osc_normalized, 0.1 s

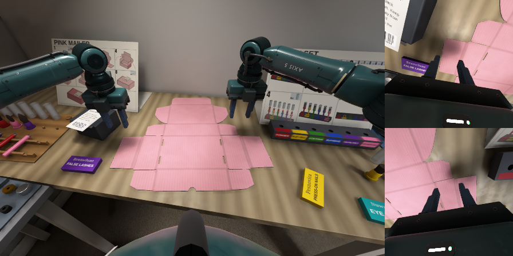R 556 -172 882, -1 -1 -100, 1 -100 1, 47. L 508 247 880, -1 0 -100, 0 -100 0, 43. Base. Head 0 42. Camera 113 0 1215, 74 0 -67, -1 -100 0

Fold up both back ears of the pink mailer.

[0.040, -0.059, -0.058, -0.005, 0.001, 0.003, 0.87, 0.100, -0.063, -0.023, 0.000, 0.000, 0.000, 0.95, 0.000, 0.000, 0.000, 0.000, 0.000]
